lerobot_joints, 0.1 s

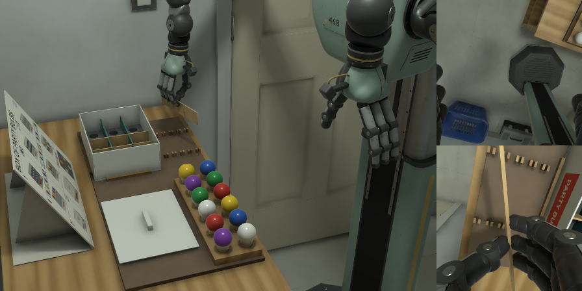R joints 75 103 -103 117 -58 -9 95, 305 -527 158, 10 1 -99, 99 10 10, 0, tips 0 -8 144, 23 7 146, 0 7 146, -23 7 146. L joints 151 55 -130 129 -81 32 -115, 396 295 447, 0 0 -100, 0 -100 0, 126, tips 0 76 145, 23 -74 147, 0 -74 147, -23 -74 147. Torso joints 872. Base. Camera 1146 987 1014, -47 -72 -51, -84 55 0
{"right_j1.pos": 75.2, "right_j2.pos": 102.7, "right_j3.pos": -102.5, "right_j4.pos": 116.7, "right_j5.pos": -58.1, "right_j6.pos": -9.3, "right_j7.pos": 94.8, "right_grip.pos": 0, "right_thumb_x.pos": 0.0, "right_thumb_y.pos": -7.7, "right_thumb_z.pos": 144.3, "right_index_x.pos": 23.0, "right_index_y.pos": 7.4, "right_index_z.pos": 145.9, "right_middle_x.pos": 0.0, "right_middle_y.pos": 7.2, "right_middle_z.pos": 146.1, "right_ring_x.pos": -23.0, "right_ring_y.pos": 7.2, "right_ring_z.pos": 146.2, "left_j1.pos": 150.6, "left_j2.pos": 55.1, "left_j3.pos": -129.8, "left_j4.pos": 129.4, "left_j5.pos": -81.1, "left_j6.pos": 32.3, "left_j7.pos": -114.9, "left_grip.pos": 100, "left_thumb_x.pos": 0.0, "left_thumb_y.pos": 75.7, "left_thumb_z.pos": 144.9, "left_index_x.pos": 23.0, "left_index_y.pos": -74.0, "left_index_z.pos": 146.6, "left_middle_x.pos": 0.0, "left_middle_y.pos": -74.0, "left_middle_z.pos": 146.6, "left_ring_x.pos": -23.0, "left_ring_y.pos": -74.0, "left_ring_z.pos": 146.6, "t1.pos": 871.9, "forward.pos": 0.0, "left.pos": 0.0, "turn_left.pos": 0.0}

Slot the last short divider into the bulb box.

{"right_j1.pos": 74.9, "right_j2.pos": 98.4, "right_j3.pos": -100.4, "right_j4.pos": 110.0, "right_j5.pos": -59.2, "right_j6.pos": -5.8, "right_j7.pos": 84.5, "right_grip.pos": 0, "right_thumb_x.pos": 0.0, "right_thumb_y.pos": 14.0, "right_thumb_z.pos": 131.9, "right_index_x.pos": 23.0, "right_index_y.pos": -3.4, "right_index_z.pos": 141.3, "right_middle_x.pos": 0.0, "right_middle_y.pos": -4.3, "right_middle_z.pos": 141.1, "right_ring_x.pos": -23.0, "right_ring_y.pos": -4.0, "right_ring_z.pos": 141.4, "left_j1.pos": 150.7, "left_j2.pos": 55.3, "left_j3.pos": -129.8, "left_j4.pos": 129.6, "left_j5.pos": -81.2, "left_j6.pos": 32.3, "left_j7.pos": -114.9, "left_grip.pos": 100, "left_thumb_x.pos": 0.0, "left_thumb_y.pos": 75.7, "left_thumb_z.pos": 144.9, "left_index_x.pos": 23.0, "left_index_y.pos": -74.0, "left_index_z.pos": 146.6, "left_middle_x.pos": 0.0, "left_middle_y.pos": -74.0, "left_middle_z.pos": 146.6, "left_ring_x.pos": -23.0, "left_ring_y.pos": -74.0, "left_ring_z.pos": 146.6, "t1.pos": 871.9, "forward.pos": 0.0, "left.pos": 0.0, "turn_left.pos": 0.0}
